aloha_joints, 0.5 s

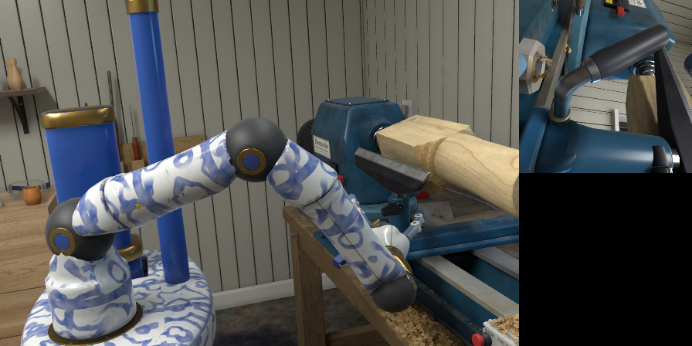R joints -62 62 13 88 87 84 -133, -7 580 982, -92 38 9, 19 23 95, 142, tips 0 -82 147, 71 41 147, -71 41 147. Torso joints 527. Camera 918 128 1348, -95 21 -23, 23 97 -8
[-1.085, 1.083, 0.229, 1.529, 1.525, 1.470, -2.313, 1.00, 0.000, -0.082, 0.147, 0.071, 0.041, 0.147, -0.071, 0.041, 0.147, 0.527]

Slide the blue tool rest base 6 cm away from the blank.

[-1.084, 1.082, 0.229, 1.532, 1.525, 1.469, -2.314, 0.95, 0.000, -0.082, 0.147, 0.071, 0.041, 0.147, -0.052, 0.030, 0.152, 0.527]
